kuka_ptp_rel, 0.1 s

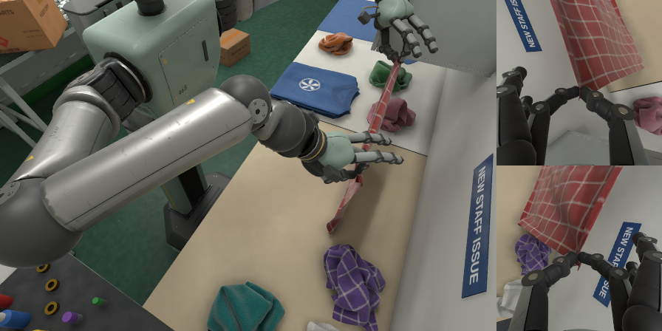R joints 113 50 -94 116 -56 -4 121, 612 -97 1135, 56 44 -70, 54 44 71, 0, tips 0 -11 144, 23 78 145, 0 5 144, -23 78 145. L joints 92 65 -58 106 -78 8 95, 608 270 1179, 54 -45 -71, -55 46 -70, 0, tips 0 8 143, 23 -78 145, 0 -5 144, -23 -78 145. Torso joints 707. Base. Camera 590 -463 1592, -32 49 -81, 87 49 -4

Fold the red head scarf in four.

R: PTP_REL {A1 0.03, A2 -0.53, A3 -0.33, A4 -0.19, A5 -0.68, A6 0.24, A7 0.24}
L: PTP_REL {A1 1.26, A2 -0.14, A3 -1.54, A4 -0.17, A5 -0.37, A6 0.39, A7 0.23}
